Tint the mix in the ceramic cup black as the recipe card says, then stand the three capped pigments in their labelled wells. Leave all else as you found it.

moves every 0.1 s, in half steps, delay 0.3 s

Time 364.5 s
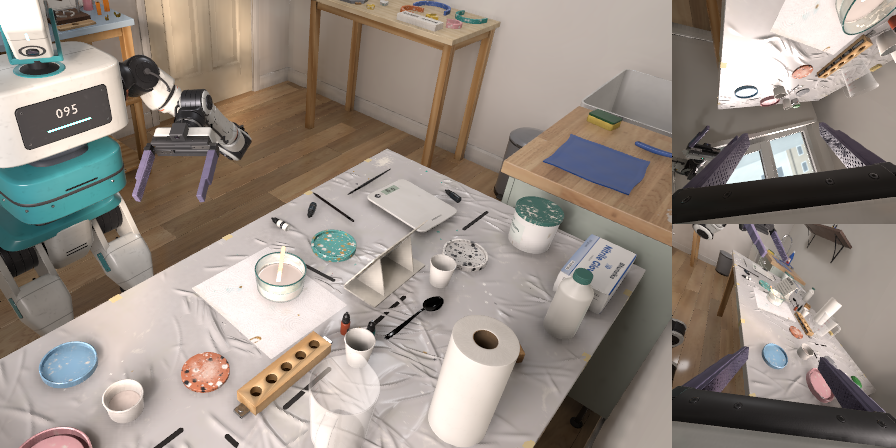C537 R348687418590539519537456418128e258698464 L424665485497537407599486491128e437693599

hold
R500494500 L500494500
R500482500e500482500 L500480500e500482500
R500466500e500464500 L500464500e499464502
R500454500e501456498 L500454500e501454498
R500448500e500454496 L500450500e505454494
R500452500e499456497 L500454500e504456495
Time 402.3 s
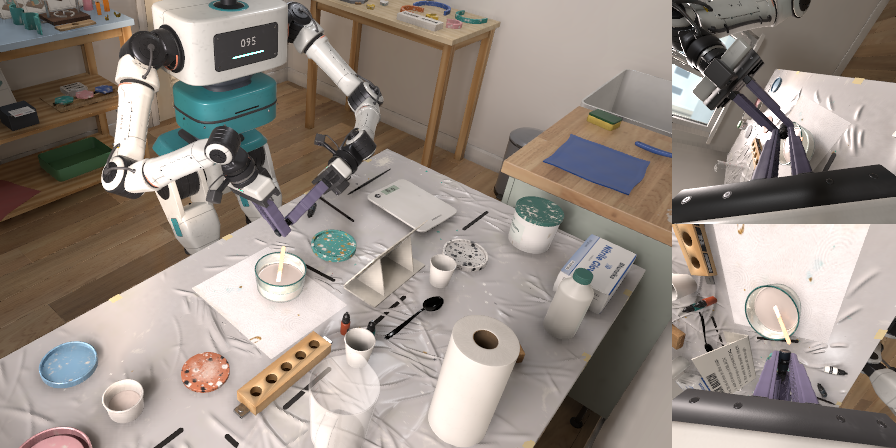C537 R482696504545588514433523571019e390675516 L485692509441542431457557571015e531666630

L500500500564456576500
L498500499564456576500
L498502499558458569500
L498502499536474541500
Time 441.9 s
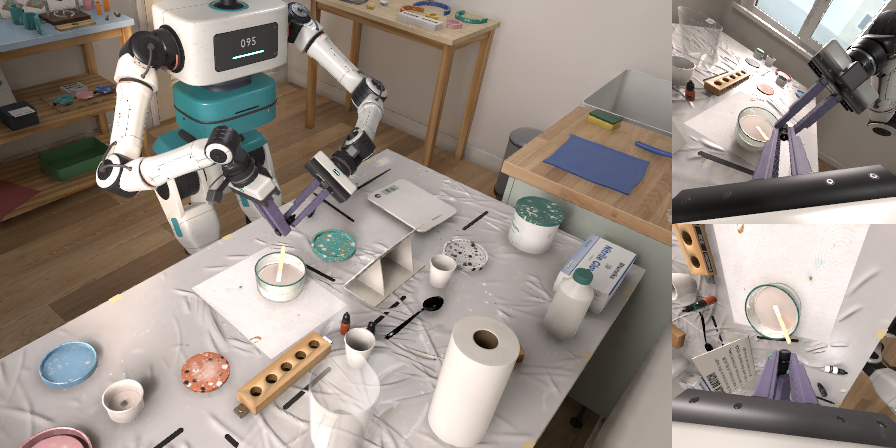C537 R482696505546588514434523571019e389673515 L485692508441542431425440529015e533663630

L500500500439544428500
L500502500437544427500
L500500500437544427500
L500500500439544428500
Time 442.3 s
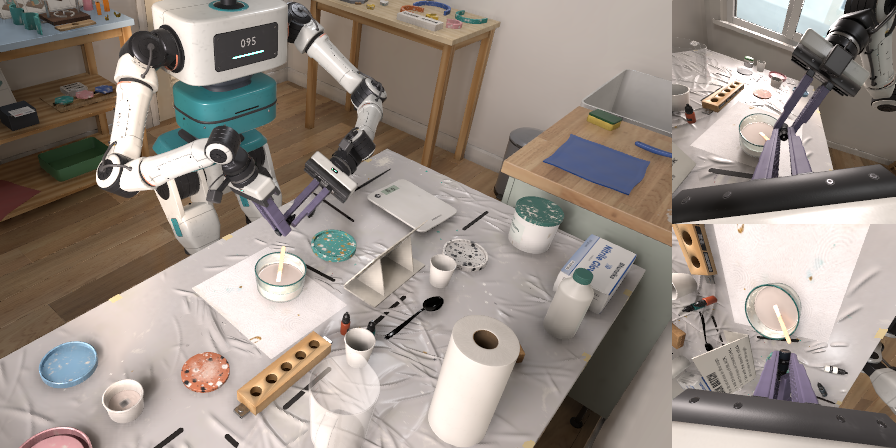C537 R482696505546588514434523571019e389673515 L485692508441542431420475554015e532664630

L500500500439544428500
L501500498437544427500
L501500498437544427500
L500500500437542427500
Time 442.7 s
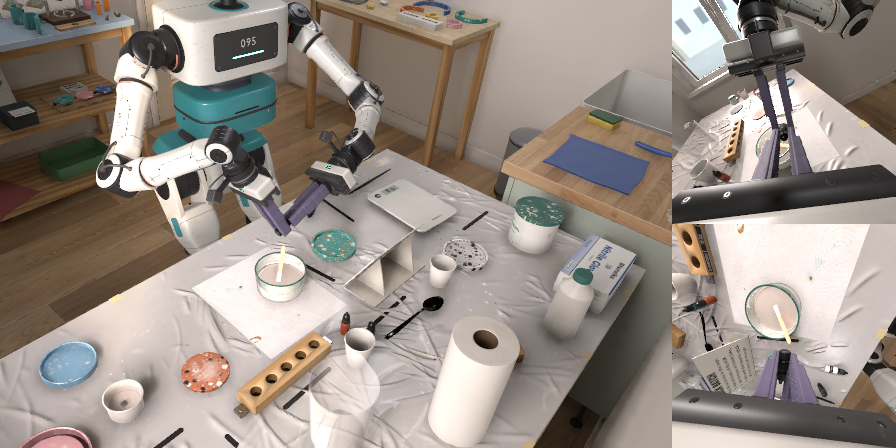C537 R482696505546588514434523571019e389673515 L485692508441542432449546573015e530666630

L500500500436544428500
L500500500437544427500
L501500498437544427500
L501500498439544428500
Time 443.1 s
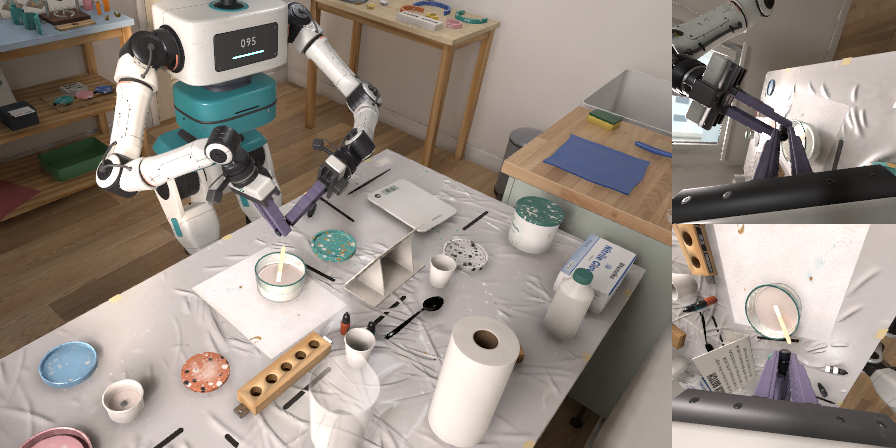C537 R482696505546588514434523571019e389673515 L485692508441542431510589545015e529668630

L500500500439544428500
L500500500437544427500
L500500500437544427500
L500500500439544428500
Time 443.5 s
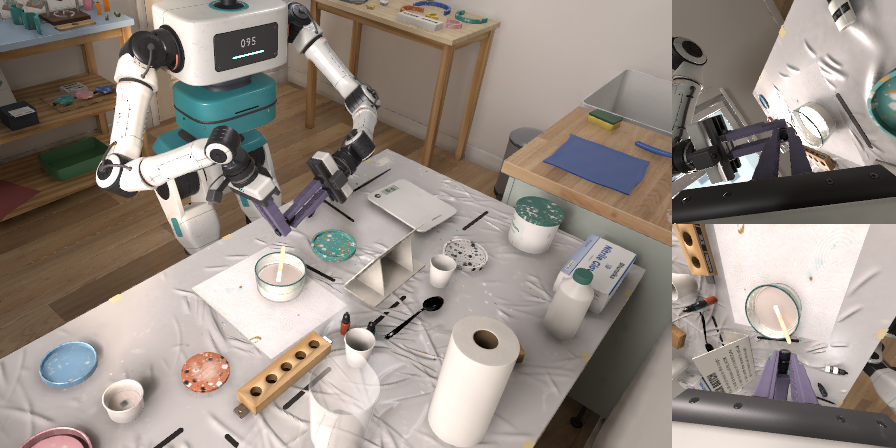C537 R482696505546588514434523571019e389673515 L485692508441542431565575491015e528669630

L500500500439544428500
L500500500437544427500
L500502500437546427500
L500502500437546427505
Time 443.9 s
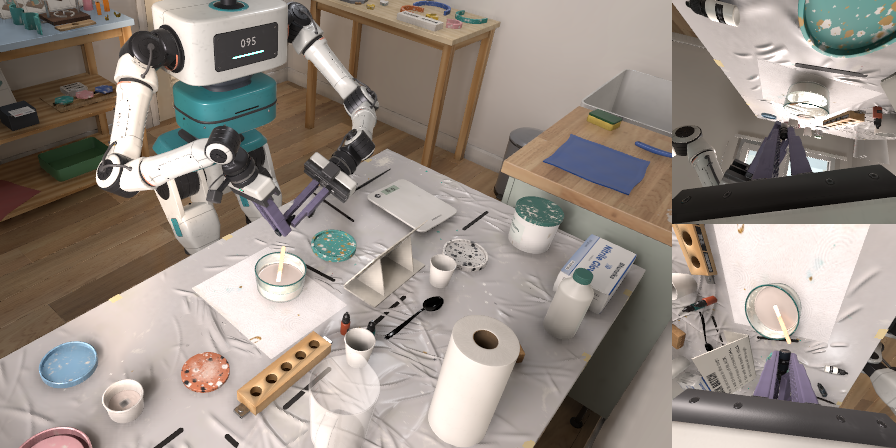C537 R482696505546588514434523571019e388673515 L485692508441542431580516442014e527670630

L498500499437544427500
L500500500437544427500
L500500500438544425500
L500500500438544425500
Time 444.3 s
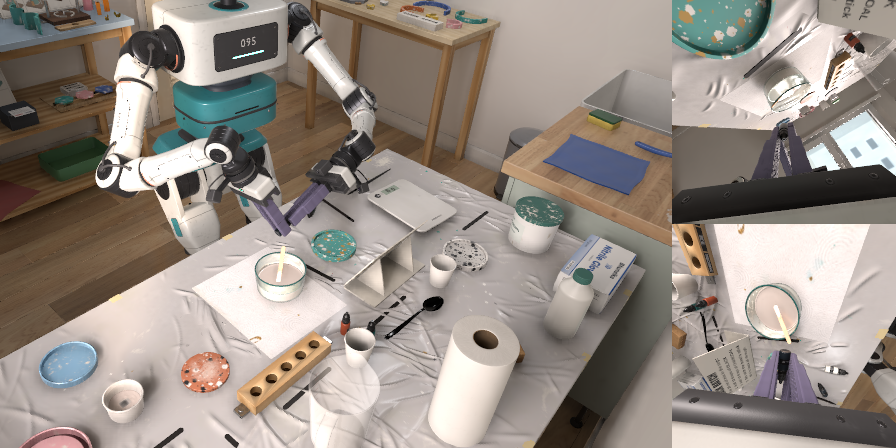C537 R482696505546588514434523571019e388673515 L485692508441542431545446429015e526671630

L498500499437544427500
L498500499442542431500
L498500499465526457500
L501500498487510485500
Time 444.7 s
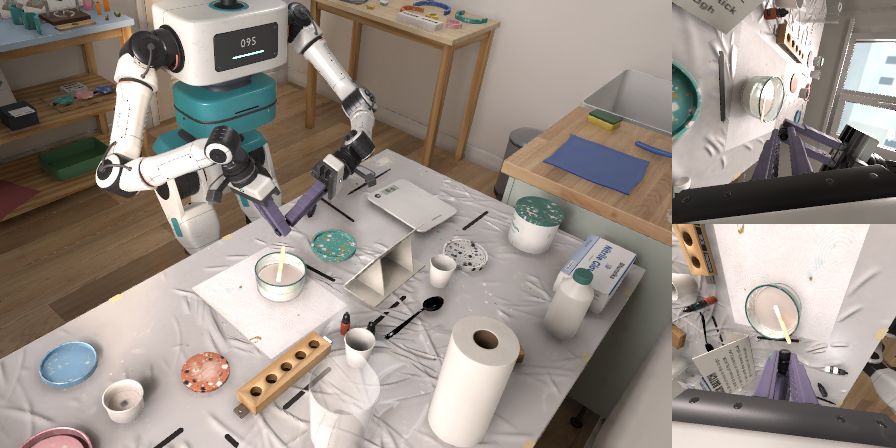C537 R482696505546588514434523571019e388673515 L485692508441542431483410460015e526672630

L501500498497502497500
hold
R499498502502498501500
hold
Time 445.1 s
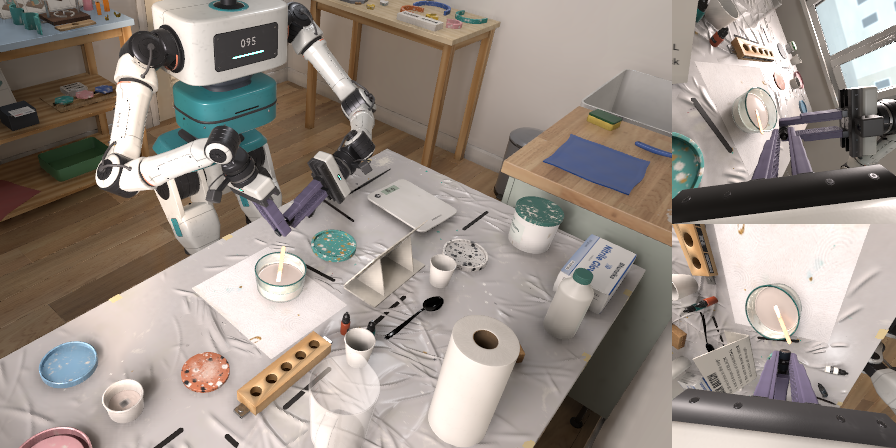C537 R482696504546588514434523571019e388673515 L485692508440542431455412485015e526672629

R499500502500498500515
R499500502500500500511
hold
hold
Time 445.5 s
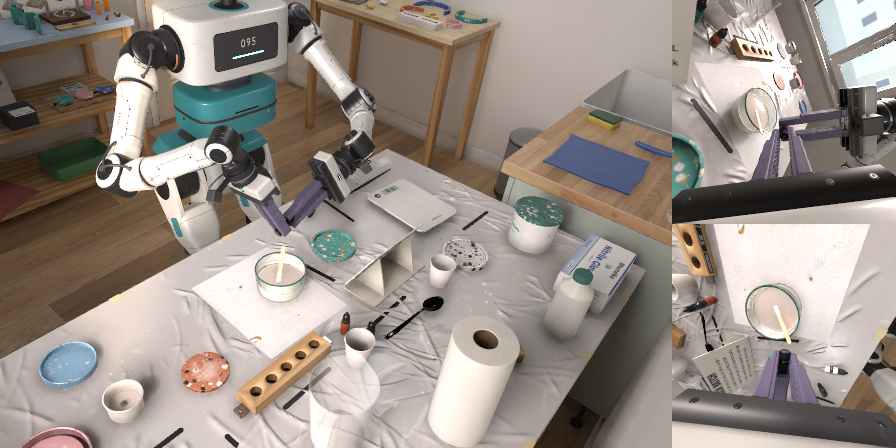C537 R482696504546588514434523571019e388673515 L485692508441542431455412485015e526672629

hold
R501500498
R501498498
R495486497
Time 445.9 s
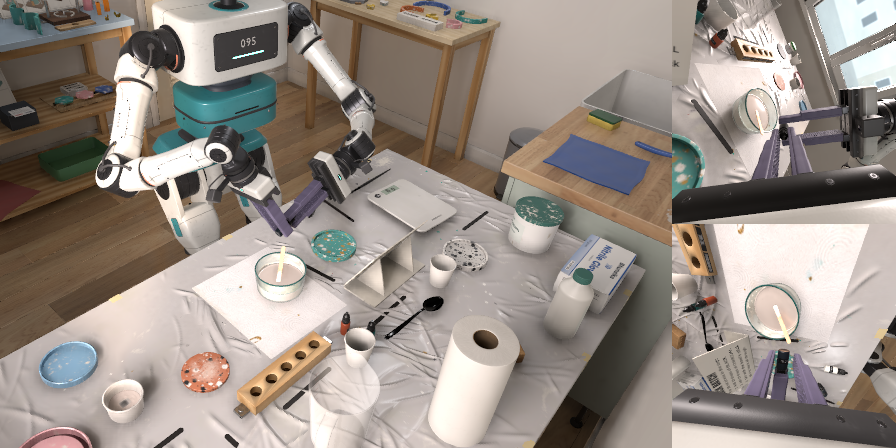C537 R482696505546588514434523571030e388673515 L485692508441542431455412485015e526672629

R488470497
R481456493
R479450493e487468476
R486466496e487472481
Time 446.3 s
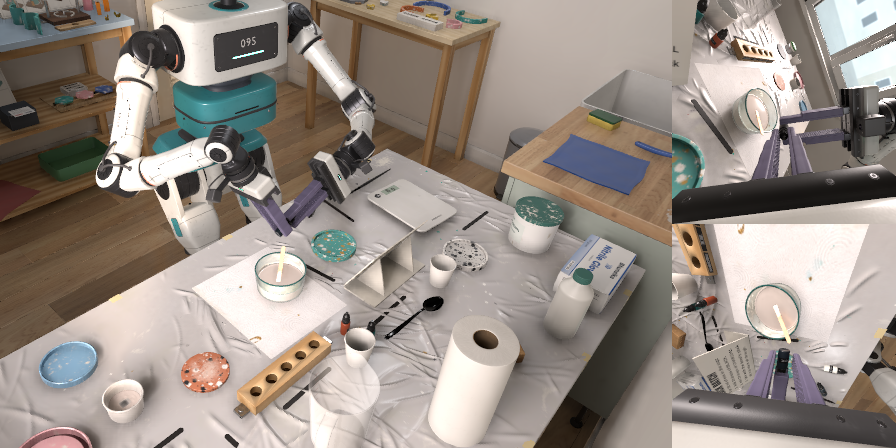C537 R482694504546588514434523571030e388672514 L485692508441542431455412485015e526672629

hold
R500500500
hold
L503500503502500501500
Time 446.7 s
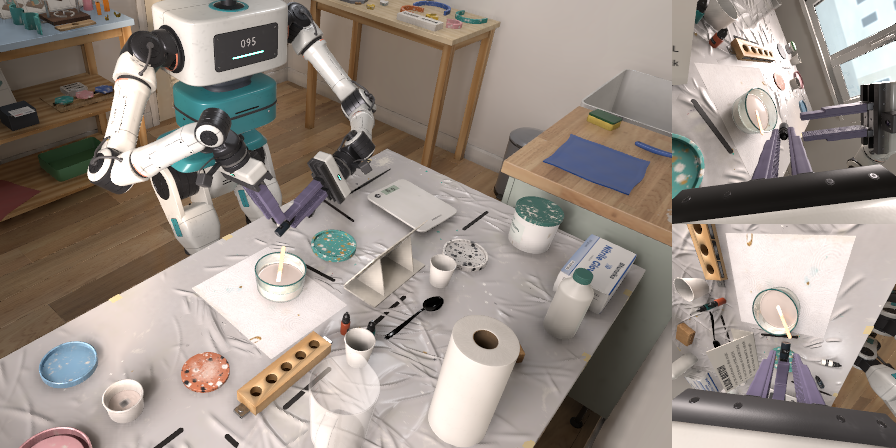C537 R478686503546588514434523571030e386667510 L485692508441542431455412485015e526672629

L520502514512496497500
L540504527525494494500
L560508541537490491500
L574510550543488487500
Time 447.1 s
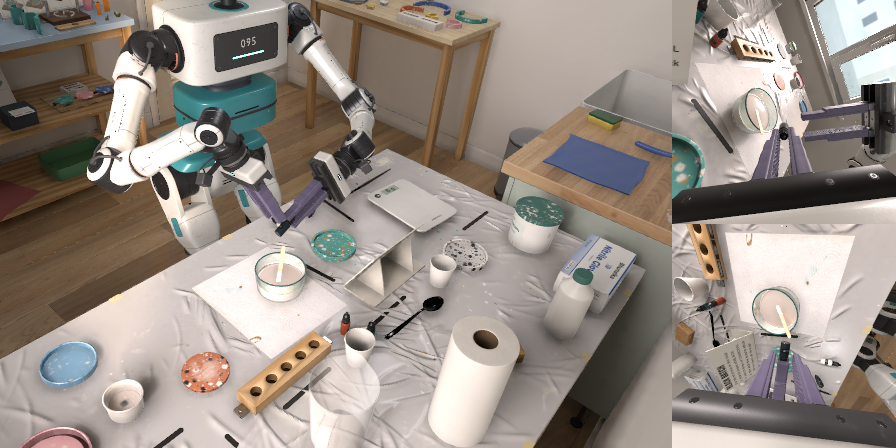C537 R478686503546588514434523571030e386667510 L485692509441543432455412483015e527670630

L579512554546486486500e533446500
L579514557547482484500
L579514557545480483500
L579514557543480483500
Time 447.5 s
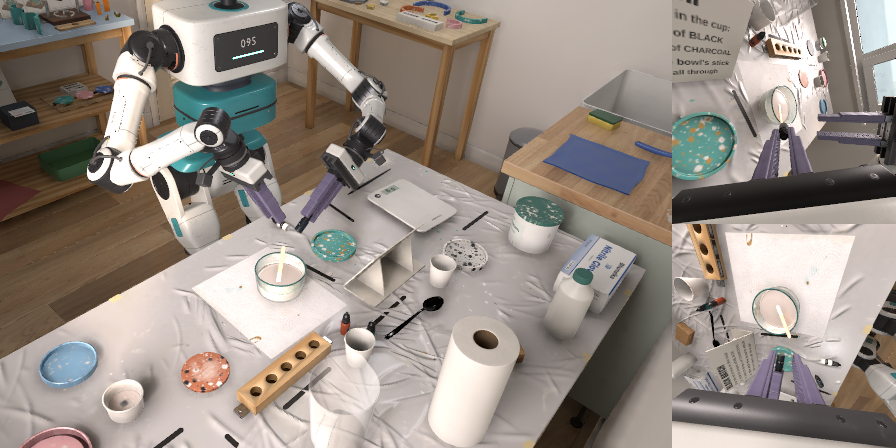C537 R478686503546588514434523571030e386667510 L500694518451566442451425456015e536659631

L582516556544480481500
L582518556543478478500
L578524556541476477500
L574528554538476476500
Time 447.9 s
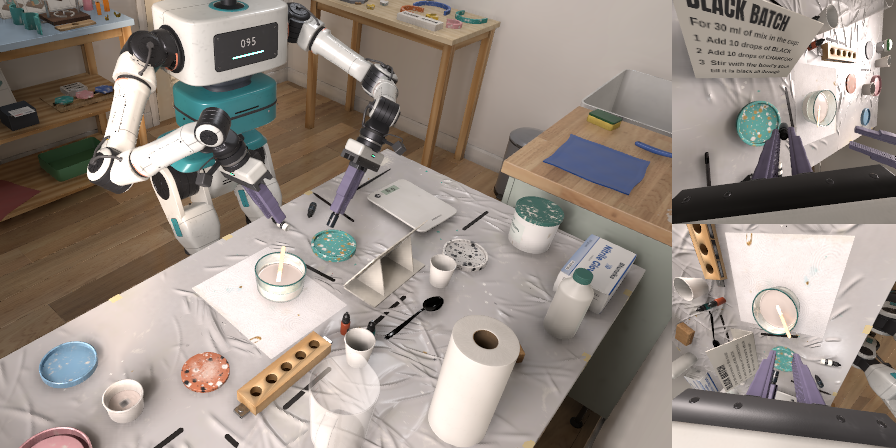C537 R478686503546588514434523571030e386667510 L518697531469587463452451427015e540648630

L565532546532480478500
L549536536526484481500
L529532522520486485500
L513526510512492488500
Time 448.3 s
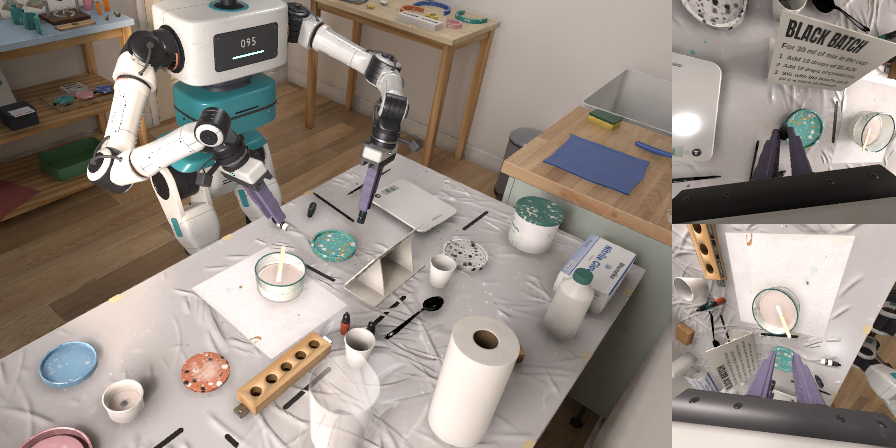C537 R478686503546588514434523571030e386667510 L535703543489599487461484409015e540642626

L507514503505496494500
hold
L500500500
hold
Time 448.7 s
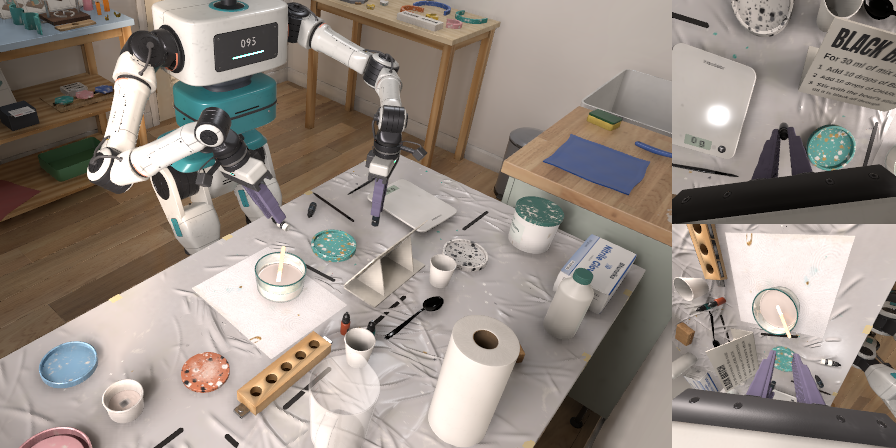C537 R478686503546588514434523571030e386667510 L540709547500600500468500405015e538642622

hold
L500506500
L500510500
L500512500
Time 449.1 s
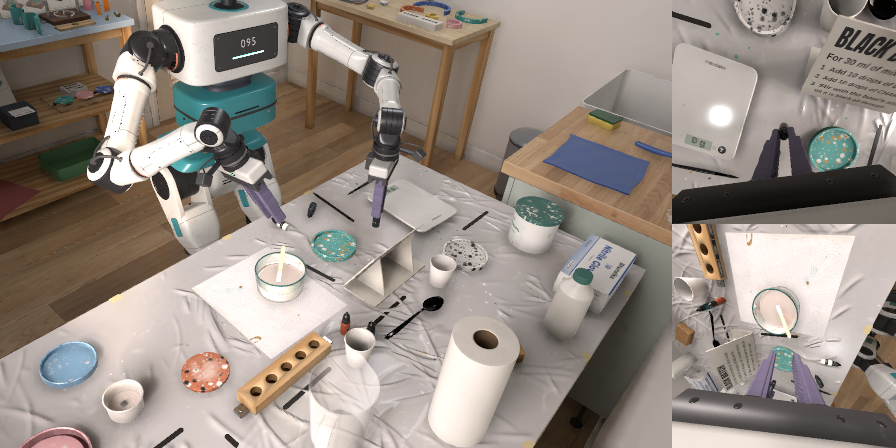C537 R478686503546588514434523571030e386667510 L541709547500600500469500405015e538642622

L500512500
L500512500
L500510500
L500510500
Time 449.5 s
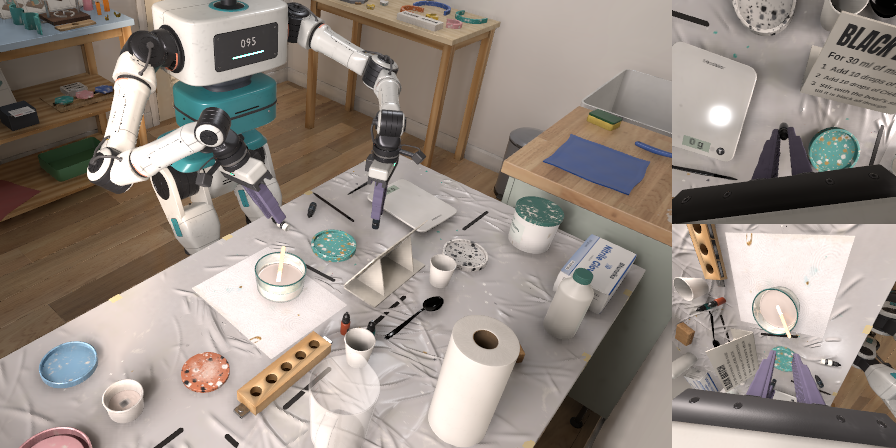C537 R478686503546588514434523571030e386667510 L541711547500600500469500405015e537643622

L500510500
L500510500
hold
hold
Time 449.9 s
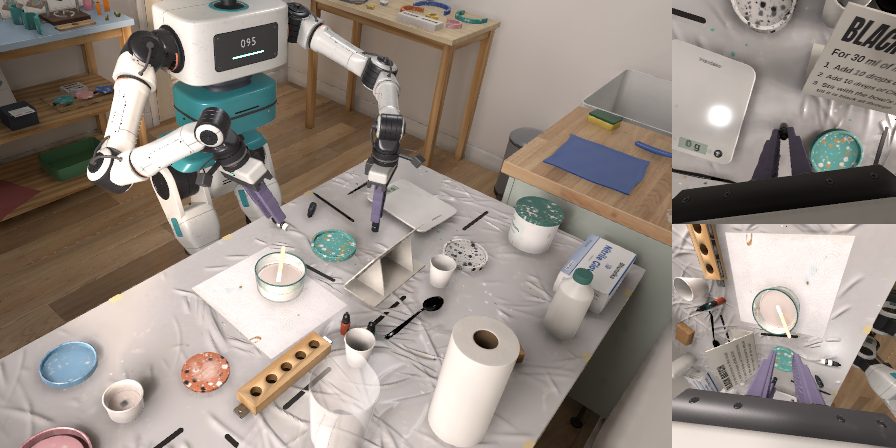C537 R478686503546588514434523571030e386667510 L541714547500600500469500405015e537644622

R500500504500498500506 L498500499500500500515
R507506523498494504500
R514512546497488507500 L500500500
R523518568496482509500e528490493
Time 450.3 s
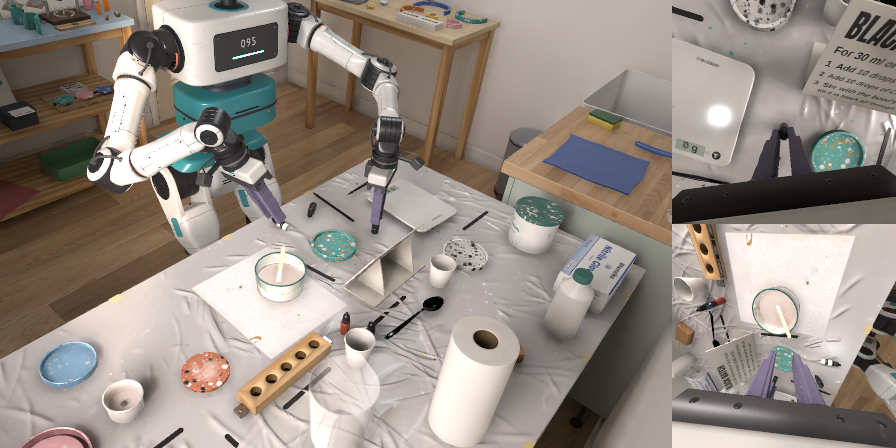C537 R478686503546588514434523571030e386667510 L541715547500600500469500405015e537644622

R527522583495478511500e536490494
R526524587496476514500e547490498
R527526590499474513500e553490500
R528530588499476513500e558498507
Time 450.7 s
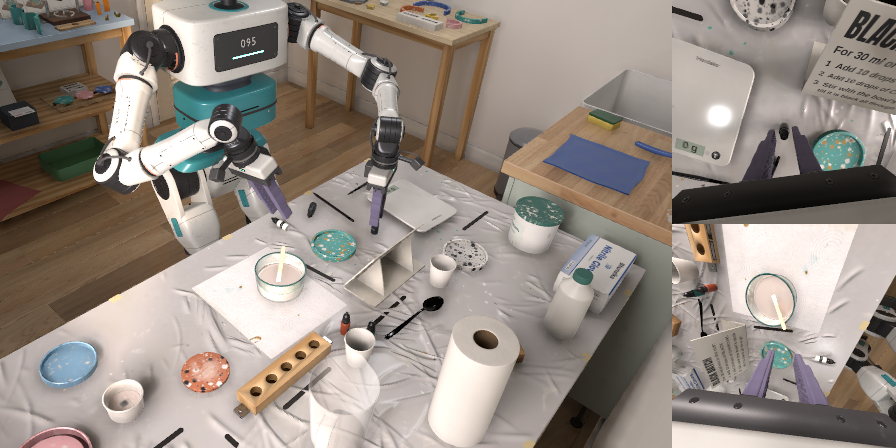C537 R482689515539591516425521563036e393666510 L541715547500600500469500405030e537644622

R528530588497476512500e559496510 L500498500
R526530587499474511500e559490510 L500484500
R525534584499476511500e560498517 L500468500
R523538583499476511500 L500452500
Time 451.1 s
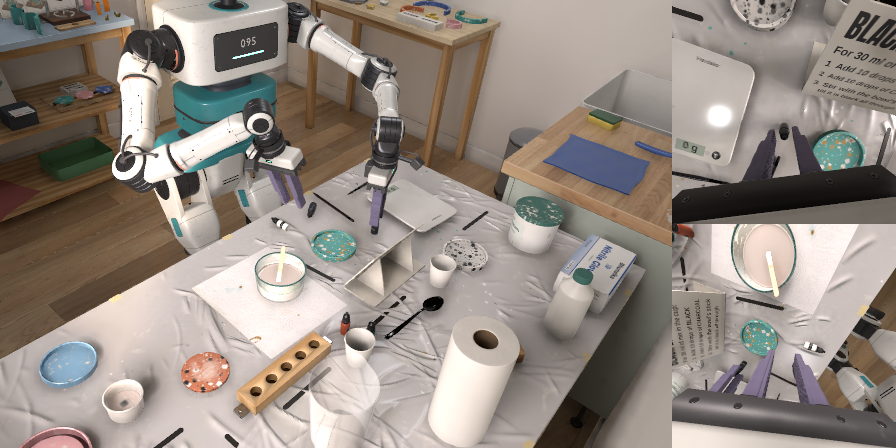C537 R488695535526595520413514547036e406664511 L541715547500600500469500405030e537644622

R524540582502476510500 L505444504500500500496
R519540568502478510500 L518464519
R513540552501482507500 L535488538
R509534533500486504500 L555500557
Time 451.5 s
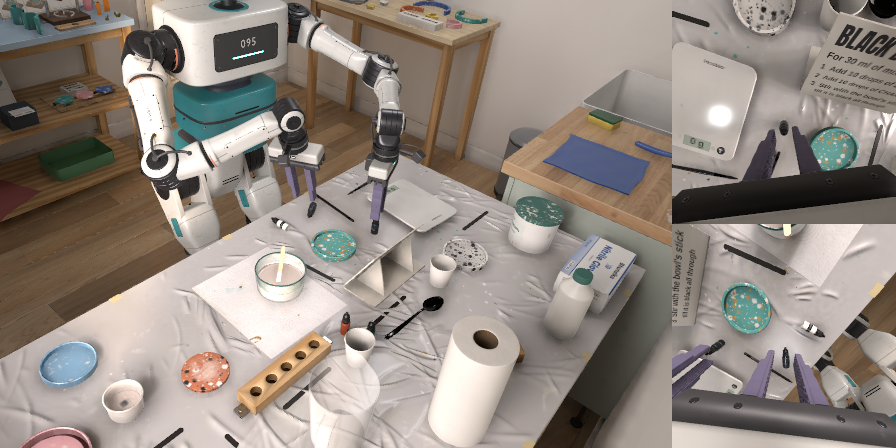C537 R494703554513596523405506529036e420665517 L541707547500600499469500405030e539640623

R504526520501492503500 L566500568
R502514510 L563500564
L552502555
L537502539
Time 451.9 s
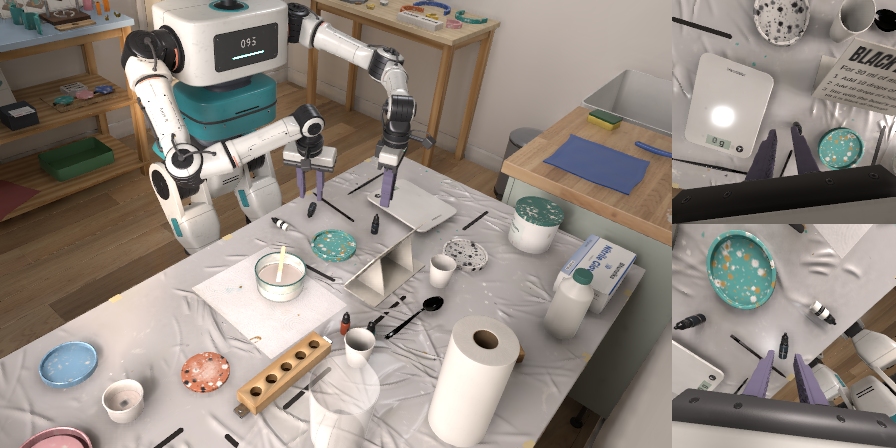C537 R496712564504597525401500517036e426667521 L550704557500600499469499405026e544639634

L525500527
L514500513
L505500504
hold
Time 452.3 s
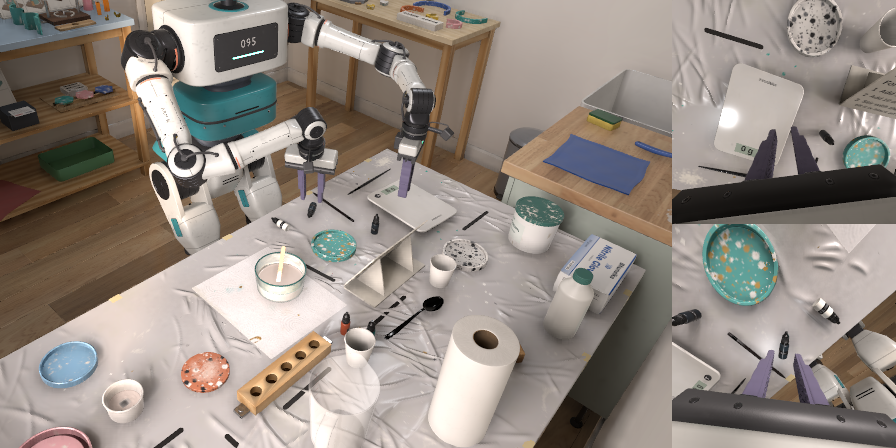C537 R497713565504597525401500516036e426667522 L560704567500600499469499405026e547639642

R500500500500498500500
hold
hold
hold
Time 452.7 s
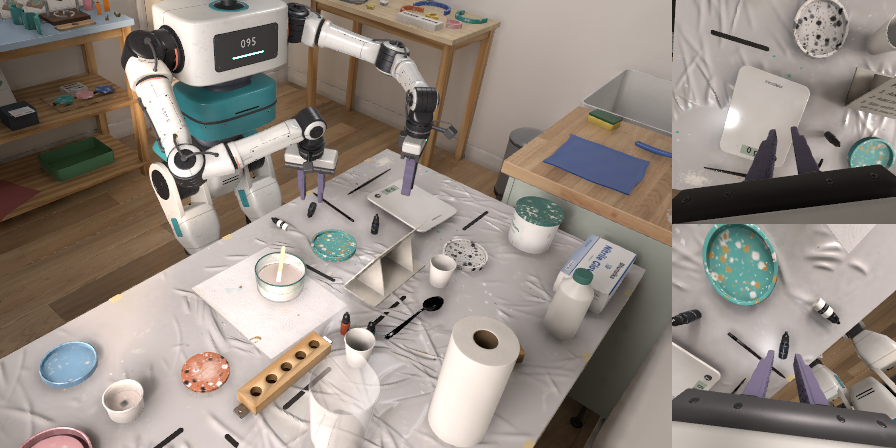C537 R496713565504597525401500516036e426667522 L561704569500600499469499405026e547638643

R500510500
R501522503
R502532505
R503534508500498500500
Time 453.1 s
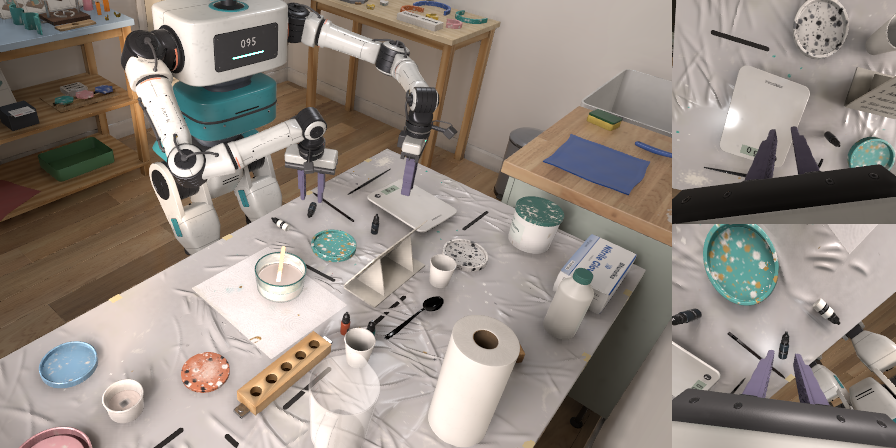C537 R497713565504597525401500516036e426668522 L561704569500600500469500405026e547638643

R503532508
R501528507
R500520504
R500512504
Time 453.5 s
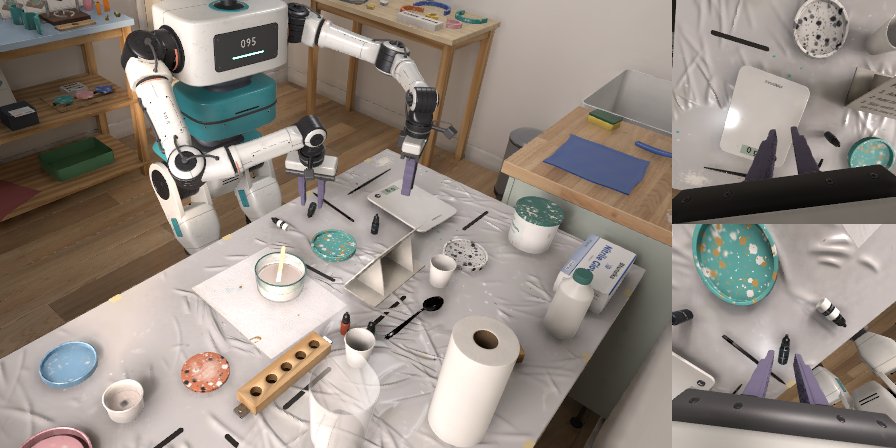C537 R497720566504597526401500515036e425670523 L561704569500600500469500405026e547638643

R501506503
hold
hold
R500500500500500500493
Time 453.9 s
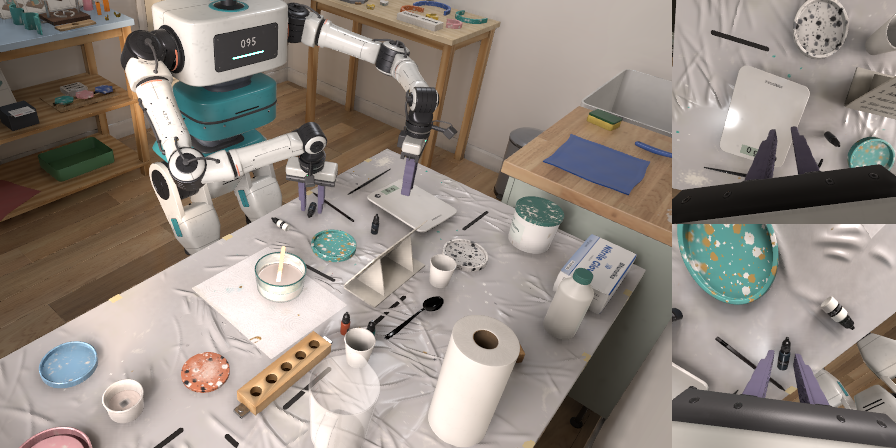C537 R497724567504597525401500515036e425671524 L561704569500600500469500405026e547638643

hold
hold
hold
R500500500500500500493
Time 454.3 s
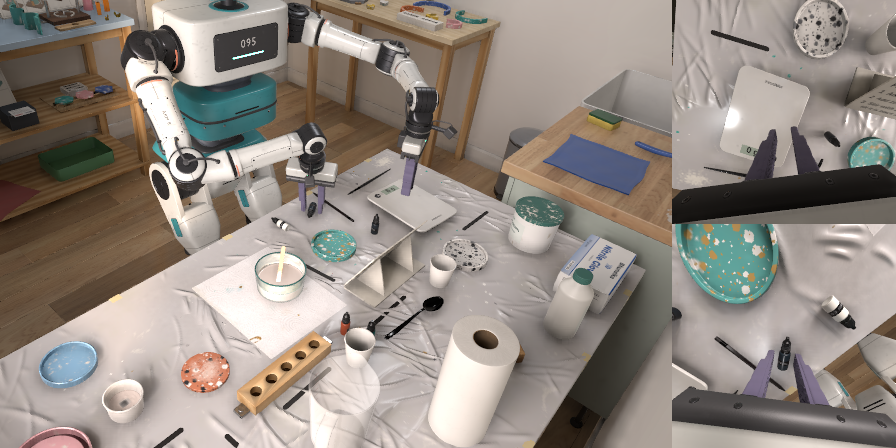C537 R497724567504597525401500515036e425671524 L561704569500600500469500405026e547638643

hold
R500500500500500500493
hold
R500500500500500500493
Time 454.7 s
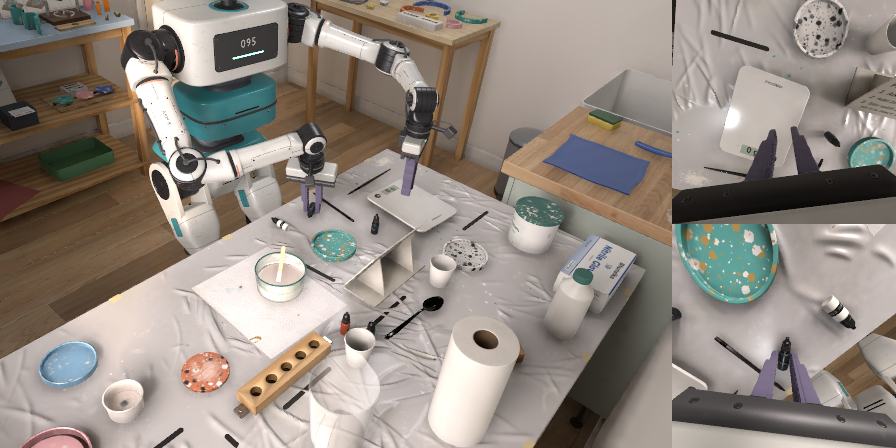C537 R497724567504597525401500515022e425671524 L561704569500600500469500405026e547638643

hold
R500498500500500500493
hold
hold
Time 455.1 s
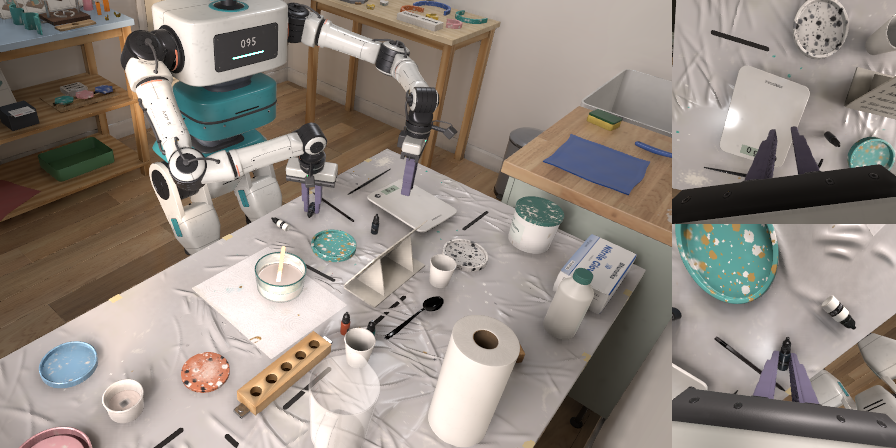C537 R497724567504597525401500515019e425671524 L561704569500600500469500405026e547638643

R500480500 L485482489496506505500
R500458496501494498500 L468464479491512509500
R491446476499468488500 L447458462485518513500
R481446456498442481500 L431460450482522516500
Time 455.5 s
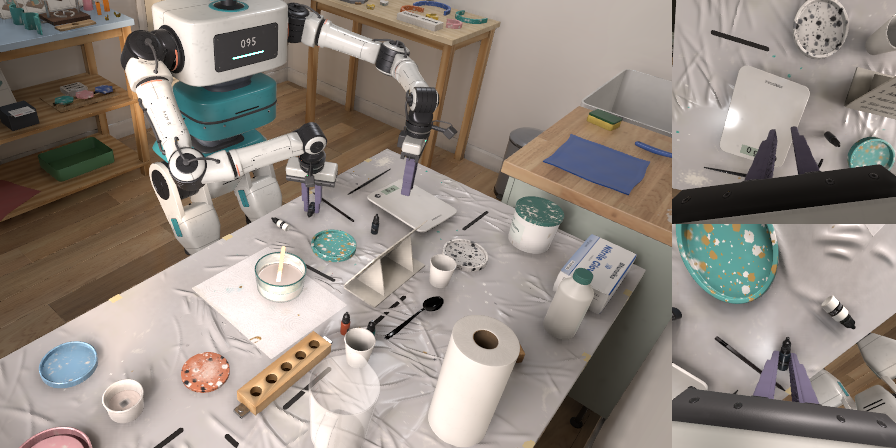C537 R497723567504597525401500515019e425671524 L561703568499600499468499405026e547638643

R474452437498428477500 L422464444479522517500
R470462427497422474500 L422468444477522516500
R467468423495422473500 L420472445478522514500
R466470420493422472500 L418474444478522514500
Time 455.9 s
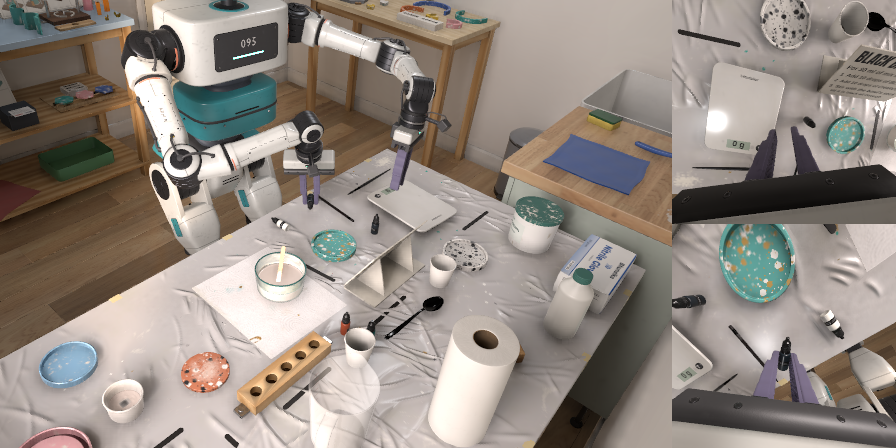C537 R494712560506596526402511484019e420664516 L548694559488599488456484412026e547638641

R466472420492420474500 L419476442476522513500
R466474420492420474500 L420478441474520512500
R465476418490420473500 L421480443474520512500e485528480
R465476418490420473500 L419480442473520512500
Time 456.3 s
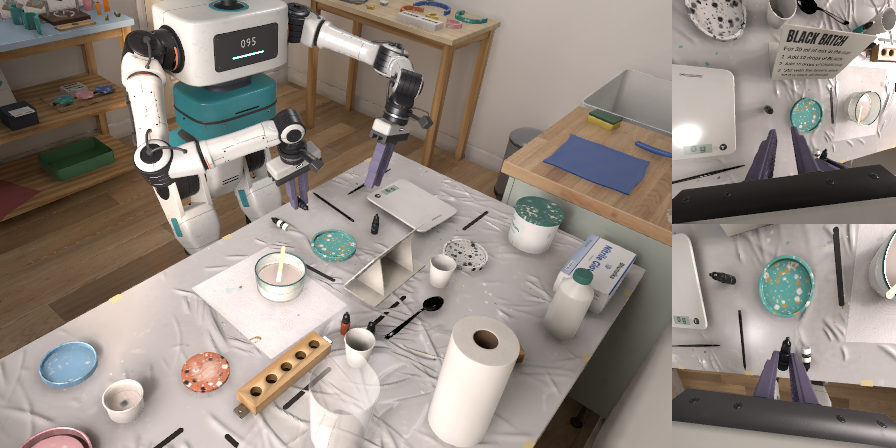C537 R487704543511596526432527431019e407657507 L530688547475593475445465425026e545640637

R467478419488422473500 L420482441471520511500
R467478419488422473500 L420484441472518509500
R465480418487422472500 L420484441472518509500
R467480419486424474500 L420486441472518509500
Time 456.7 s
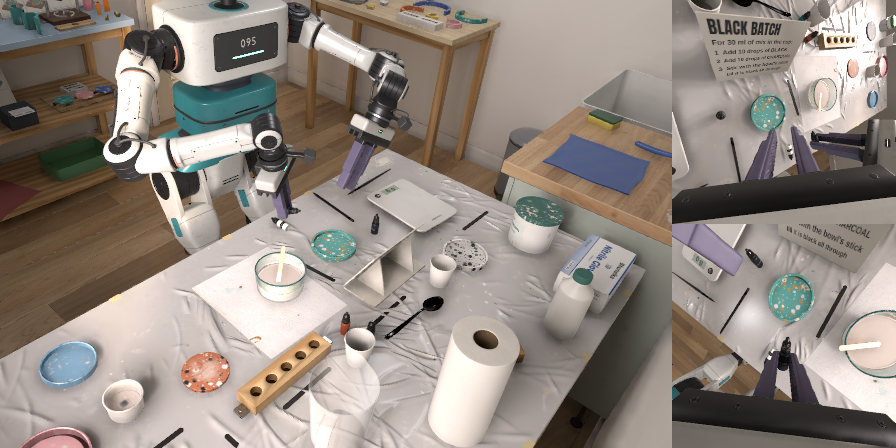C537 R479699525514595527490529405019e395652503 L512683534462584462438446443026e542646632

R469484428487432476500 L420490441470516508500
R475486440490442480500 L423494442470514508500
R481490456492458485500 L433498449473512505500
R488494473493472490500 L446502455476510504500
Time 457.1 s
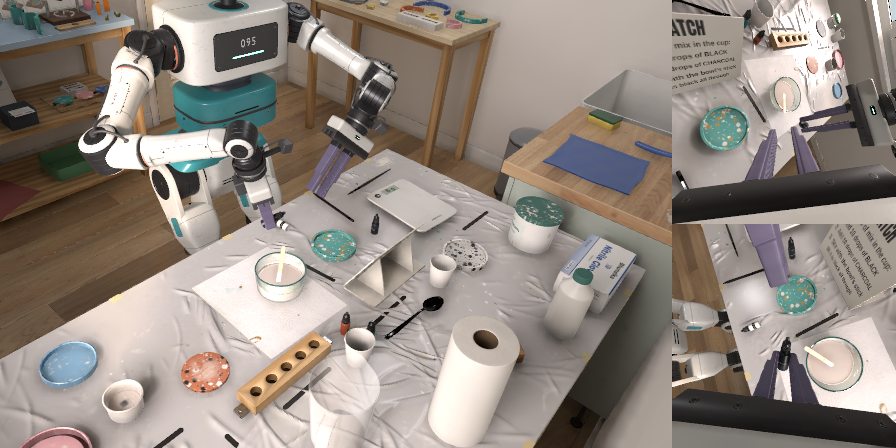C537 R472694507519594527549515414019e387647501 L494680521451572451435432465026e536652625

R493496486495486496500 L462508467481506502500
L477508478488504501500
L487506490
R502502501 L496502498497500501500
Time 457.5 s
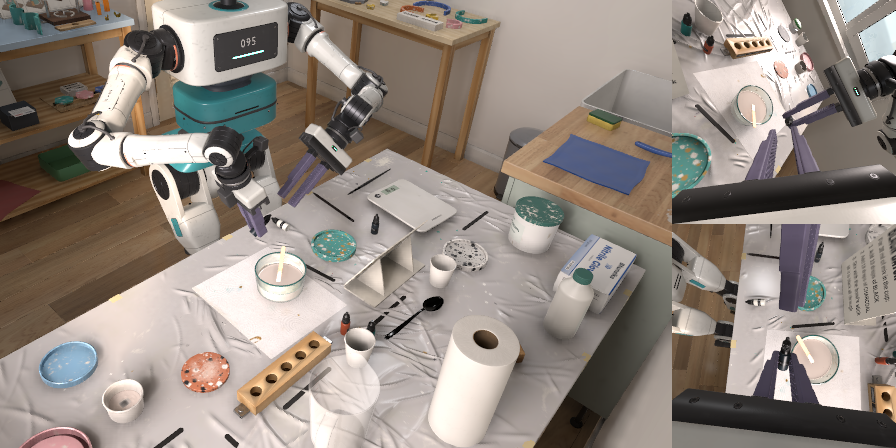C537 R468692498520594528572505431019e384646501 L480680510443560443436425485026e530658620

hold
hold
R500500500
L500500500
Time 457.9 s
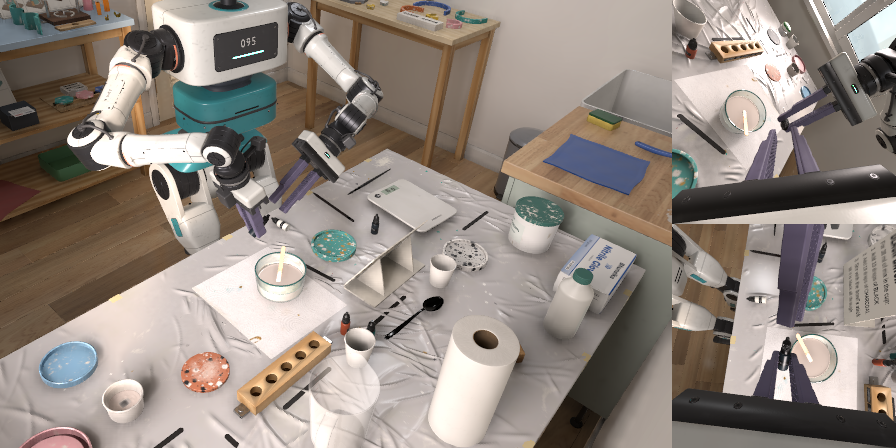C537 R468692498520594527573504431019e384646501 L478681508442557442436424489026e529659620

hold
hold
R500500500500498500490 L490508489495504496497
L480518477491510491500
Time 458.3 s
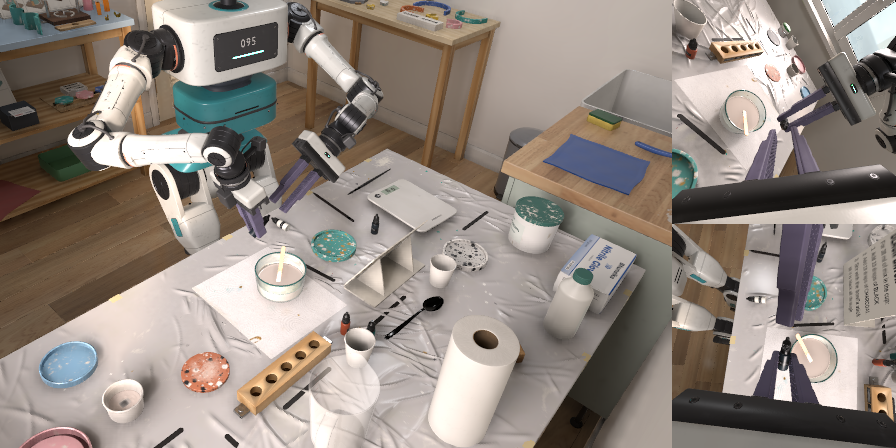C537 R468692498520594527572504431019e384646501 L478681508442557441436424489026e529659620

L472526474488512488500
L474526475488512488500
L481520480491510491500
L487512485494506495500
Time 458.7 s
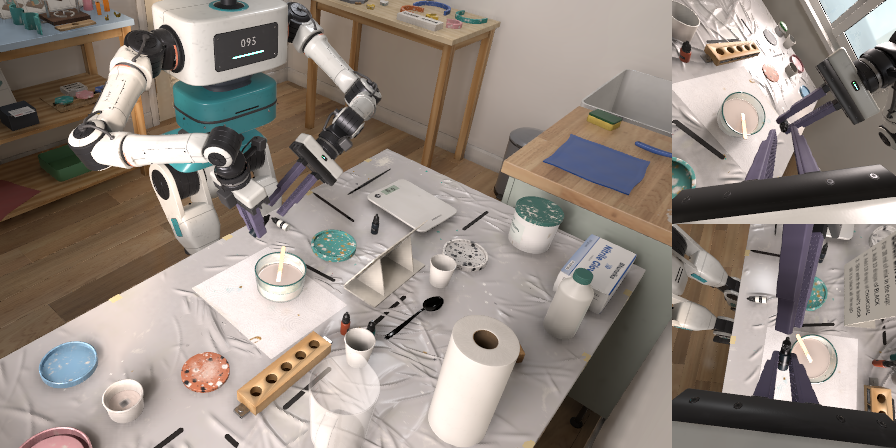C537 R468693498520594528573504432019e385646501 L475684505442557442433426496026e525660616

L493506492495502496500
hold
hold
L502500501500500500477
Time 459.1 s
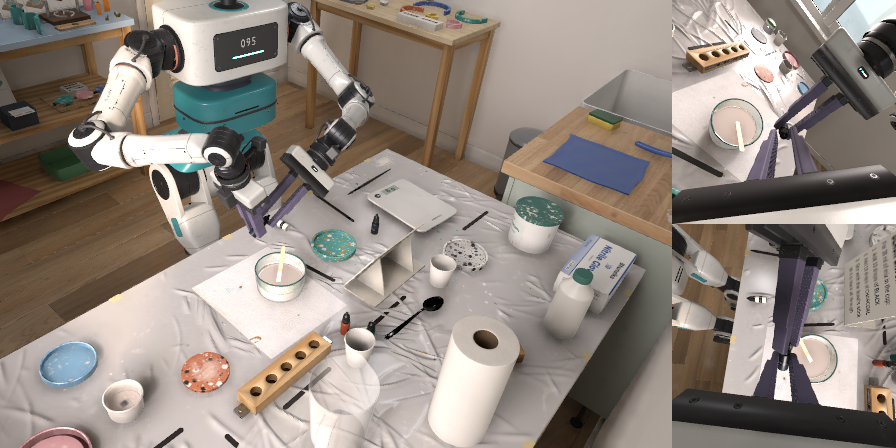C537 R468693498520594528573504432019e385646501 L471688501441556442428430505023e522660613

hold
hold
hold
hold
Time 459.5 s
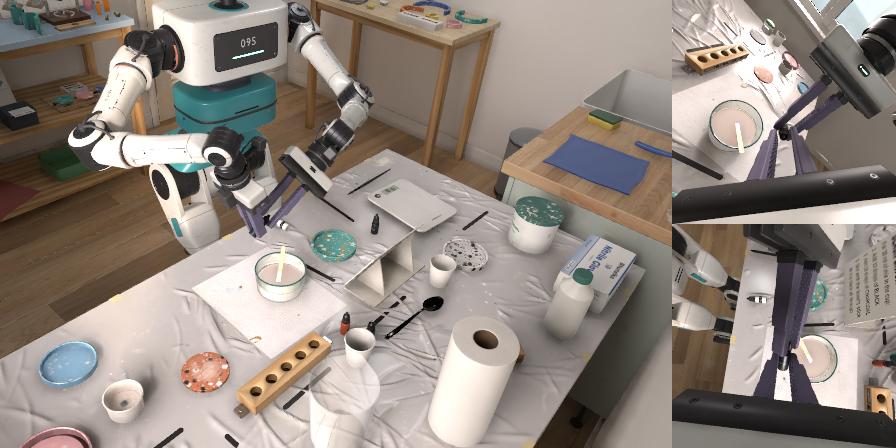C537 R468692498520594528573504432019e385646501 L471688501441556442428431506023e522660614

hold
hold
hold
L500498500527474528500
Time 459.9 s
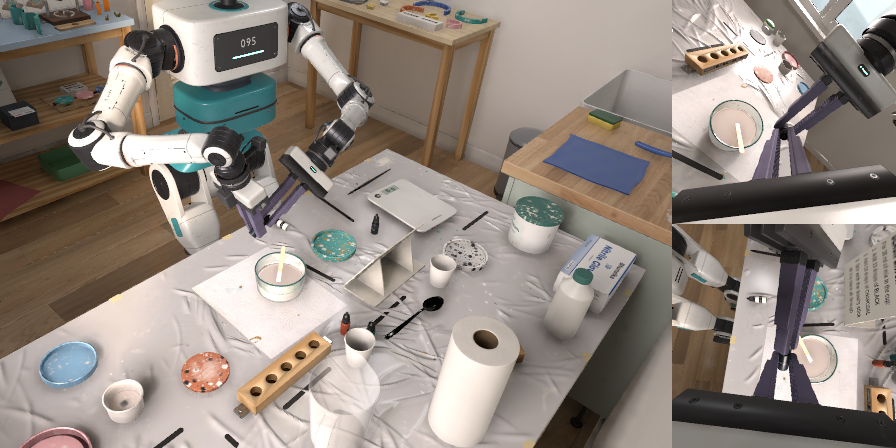C537 R468692498520594528573504432019e385646501 L471688501441556442428431506014e522661614

L500498500554448554500
R500500500498502499500 L500500500562440562500
L500500500562440562500
L500500500562440562500
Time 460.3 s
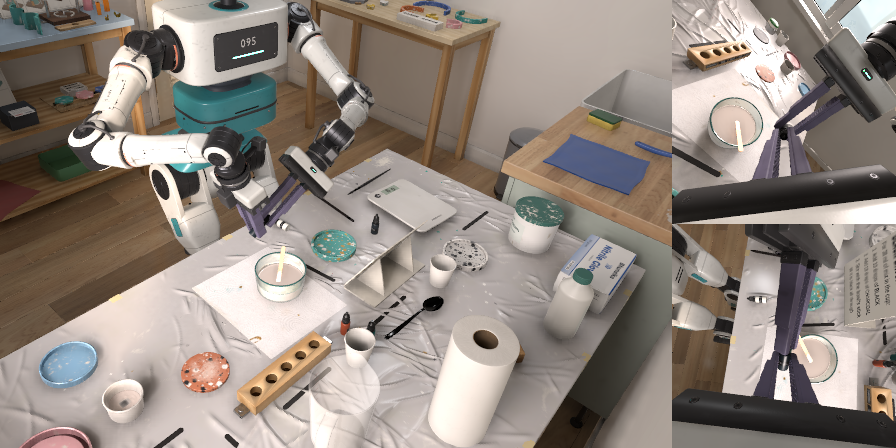C537 R468692498520594528573505432019e385646501 L471688501441556442439422486014e522660614

L500500500562440562500e494508499
L500500500564438563500
L500500500563438564500
L500500500562440562500
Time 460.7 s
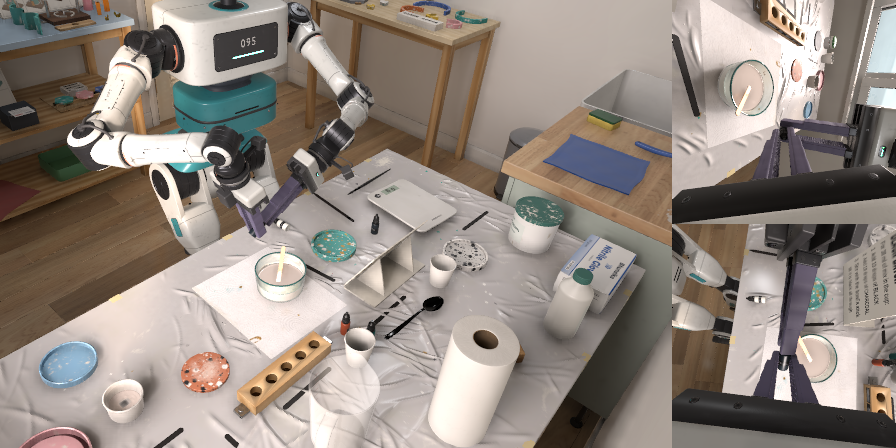C537 R468692498521594527573504431019e384646501 L471688501442557442496427432014e522661614

L500500500562440562500
L500500500562440562500
L500500500562440562500
L500500500562440562500
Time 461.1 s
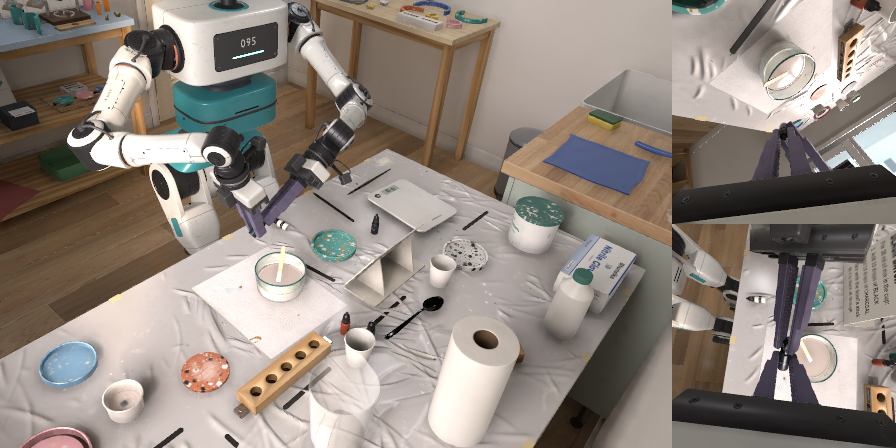C537 R468692498520594527573504431019e384646501 L471688501442557442557478421014e521662613

L500500500562440562500
L500500500562440562500
L500500500564440563500e493508501
L500500500564440563500
